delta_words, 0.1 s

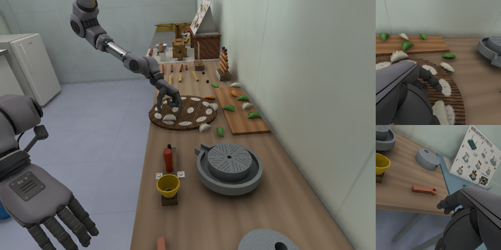R -250 375 241, 0 100 0, 88 0 -47, 96, tips 15 -12 123, 26 105 124, 5 106 125, -16 106 122, -40 102 103. L -95 426 768, -8 76 -64, -99 -15 -5, 43, tips 15 -7 125, 24 -86 126, 5 -44 74, -11 -40 66, -27 -38 59. Base. Camera 483, -2 54 84, 100 4 0

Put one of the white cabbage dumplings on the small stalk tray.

R right 0 L right 1 down 15 cw 1 close 1t500499500i500501500m500500500r500500500l500500499
